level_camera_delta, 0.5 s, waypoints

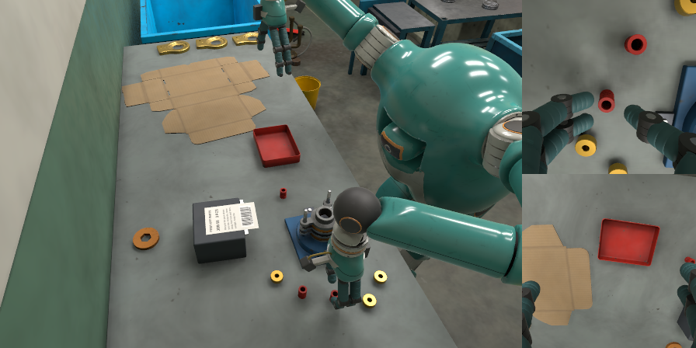R 22 443 888, 0 100 0, 39 0 -92, 126, tips 0 -75 146, 12 74 147, -12 74 147. L 140 671 365, -1 100 -1, -22 1 98, 28, tips 0 23 145, 12 -22 146, -12 -22 147. Base. Camera 715, -1 70 72, 100 1 0

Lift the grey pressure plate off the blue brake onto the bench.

R500500500 L499415543500505500519t500510500i500490500m500490500 B500500500
